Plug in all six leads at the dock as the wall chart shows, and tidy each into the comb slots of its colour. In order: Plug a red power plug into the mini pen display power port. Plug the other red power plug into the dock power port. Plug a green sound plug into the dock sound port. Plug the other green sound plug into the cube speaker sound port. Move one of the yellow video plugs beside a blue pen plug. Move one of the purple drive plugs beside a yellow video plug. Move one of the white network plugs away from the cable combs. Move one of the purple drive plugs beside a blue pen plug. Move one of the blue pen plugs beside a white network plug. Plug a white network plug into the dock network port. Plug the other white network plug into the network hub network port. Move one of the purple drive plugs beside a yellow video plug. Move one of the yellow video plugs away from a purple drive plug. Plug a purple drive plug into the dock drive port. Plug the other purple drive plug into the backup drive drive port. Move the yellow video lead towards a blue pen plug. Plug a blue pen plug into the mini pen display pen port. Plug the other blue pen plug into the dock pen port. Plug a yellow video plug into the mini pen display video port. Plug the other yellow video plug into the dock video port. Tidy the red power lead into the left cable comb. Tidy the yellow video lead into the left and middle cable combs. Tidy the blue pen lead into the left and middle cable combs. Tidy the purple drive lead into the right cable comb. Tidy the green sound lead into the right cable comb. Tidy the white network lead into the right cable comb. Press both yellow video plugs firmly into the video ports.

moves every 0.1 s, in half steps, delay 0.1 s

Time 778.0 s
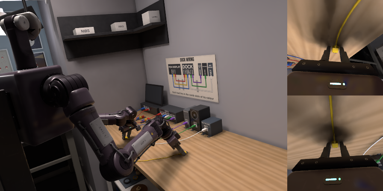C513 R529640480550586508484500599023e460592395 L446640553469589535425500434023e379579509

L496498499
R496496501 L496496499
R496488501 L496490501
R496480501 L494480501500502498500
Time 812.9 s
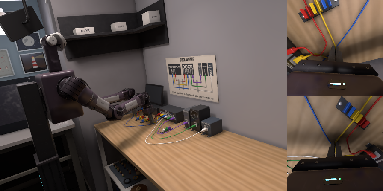C513 R494639603517598495538498592002e440585526 L457639669500600506400500495002e386584610

hold
R501498494
hold
R499500492 L496498499
R495500491 L494498499
hold
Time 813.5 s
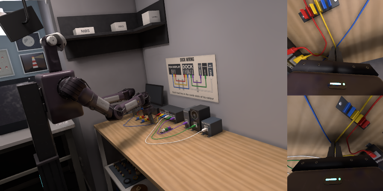C513 R494639603517599495538498592002e440585526 L457639669499600506400500494002e385584610

R499498492
L496496499
hold
hold
R499498492500500500529 L498498500502500500528
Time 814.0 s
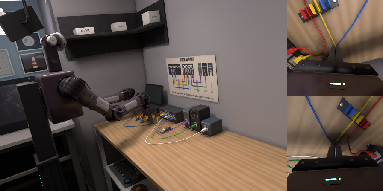C513 R494639603517599495538498592002e439585526 L456639668499600506400500495002e385584609

hold
L496496499
R501500494 L496496499
hold
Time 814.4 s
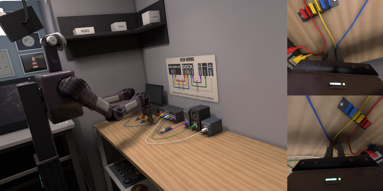C513 R494639602516599495539498592020e439586525 L456639669500600506400500494011e385584609

hold
L499496496500502500500
R498494498 L499494496500504500500
R498486500 L499488494500508500500
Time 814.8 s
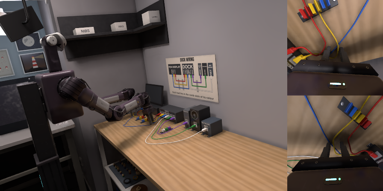C513 R494639602517599495538498592031e439586526 L456639669500600506400500495030e385584609

R498474502 L499474494500512500500
R498462502500500500488 L499462494500512500492
R494452501 L497452490500510500500
R488452498500496498500 L492452483500506500500
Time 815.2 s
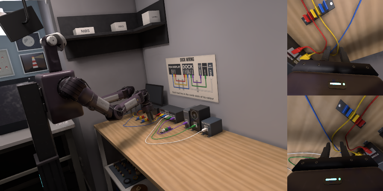C513 R494633603517599495538498592031e440585526 L456633668500600506400500504030e384585610

R473466493498490496500 L481466464500506500500
R458484489495484493500 L473484445500506500500
R446500489495478491500 L467500430502506500500
R442510489497474490500 L464510424502508502500
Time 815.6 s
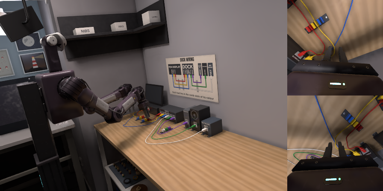C513 R487627602521598495529499596019e438588524 L452627659501600507400500508022e379590608

R455510492497480492500 L470512439500506502500
R471506494497488494500 L481508462
R488504498 L493504481500502500500
R498502498500498500500
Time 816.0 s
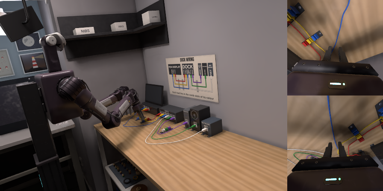C513 R478629601527596496516500599019e435593519 L447629648501600508401500512022e370597603

L500498498
R498498496
hold
hold
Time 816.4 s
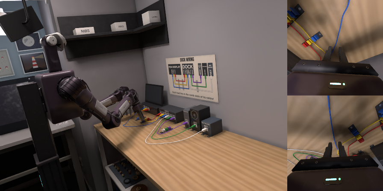C513 R478629601527596496516500599019e435593519 L447629648501600508401500513022e369598603

R499506496 L498506496500498500500
R501516494 L496516497500496500500
R501526492500498500500 L496526497500496500500
R499532492 L495532495500496500500
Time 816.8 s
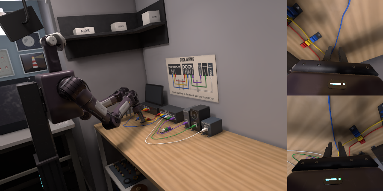C513 R478632601527596496516500599019e435594518 L446632648501600507401500511022e369598602

R499532494 L495534495
R499528496 L498530498
R498522498 L500520498
R498514498 L499512496
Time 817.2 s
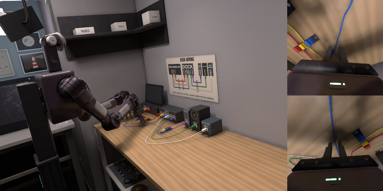C513 R478639600527596496515500599019e435595516 L446639647500600507400500509022e368599600

L500506498
hold
L498498498
R500500498500500500480 L498498498500500500478
hold
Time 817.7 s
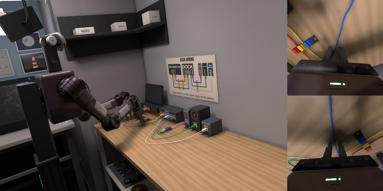C513 R478640600527596496515500599019e434595516 L446641647500600507400500510022e368600599

hold
L500498498
hold
hold
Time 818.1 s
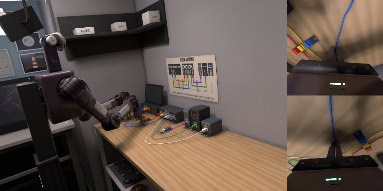C513 R478640600527596496515500599002e434595516 L446641647500600507400500510003e368600599

R500498498
R500490498 L498490498
R500480498 L498478498
R499468496500502500500 L500466498500498500500
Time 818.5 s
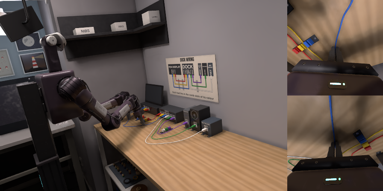C513 R478639600527596496515500599002e435595516 L446639647500600507400500510003e368600600

R501460494500504502500 L500458500500494500500
R507464491500508502500 L501462508500486500500
R512474486502514504500 L502472514502478500500
R520484483502520504500 L505484520502472500500
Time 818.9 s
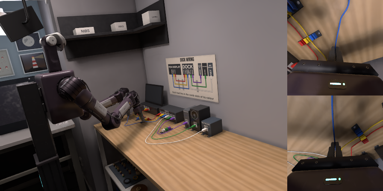C513 R479632599526597495520500598002e435594517 L446632649500600507400500502003e369598603

R524490481503524506500 L505490524502466500500
R523492479505526505500 L505492526502464500500
R521494477504526503500 L505492526502464498500
R523496477504526503500 L503494524502464498500
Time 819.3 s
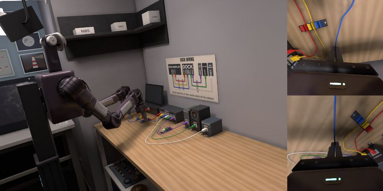C513 R484630595520598494538498593002e436593517 L447630654498600508403500476003e372595607

R526496481504524503500 L505496524502466500500
R527500488502520504500 L513500525502472500500
R528506496502514504500 L517506522502480500500
R522510501502508502500 L516510516502488500500
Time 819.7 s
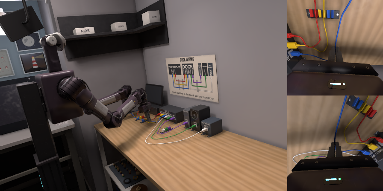C513 R490630592516598493553497585002e437592518 L450630660497600508412501453003e377591609

R515510504 L515508508
R506506501
L500500498
L498498498
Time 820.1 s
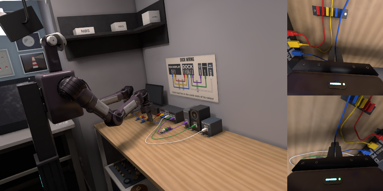C513 R493632593516599493555497584002e438591519 L453632662496600509413501450003e381588609

hold
R502498498
R504498499
R506498501 L500498500
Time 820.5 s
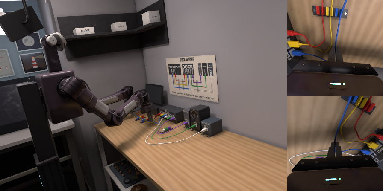C513 R494632593516599493555497584002e439591519 L452632662496600509413501450003e381588609

R508498501 L500498502
R508498499
R504498498
R502498498
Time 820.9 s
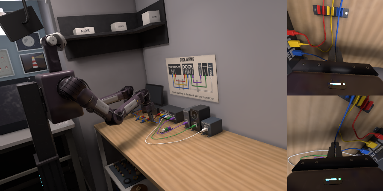C513 R495632594516599493555497584002e439589520 L453632663496600509413501451003e381587609

hold
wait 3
R495504495 L498502498
R493508493 L496508499
R495514493 L496514499
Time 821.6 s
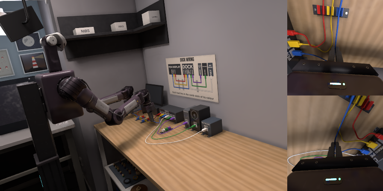C513 R495633594516599493555497584002e439590520 L453633663496600509413501450003e381587609

R497518494 L498516498
R497522494 L498520498
R499520496 L498520498
R499516496 L498516498
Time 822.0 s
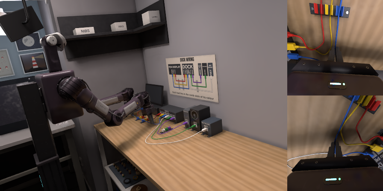C513 R494637593516599493555497584002e438591519 L453637663496600508413501451003e381588608

R498512496 L496510499
R496506497 L493504495
R491498495 L493498493
L495496493
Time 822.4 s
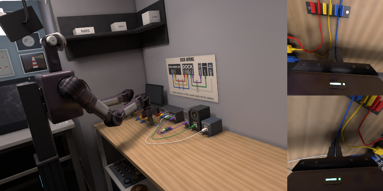C513 R494640593516599493555497584002e438591519 L452640663496600509413501451003e381589607

R496496497 L495494495
hold
hold
hold
R498496498502500500529 L500498498500500500522
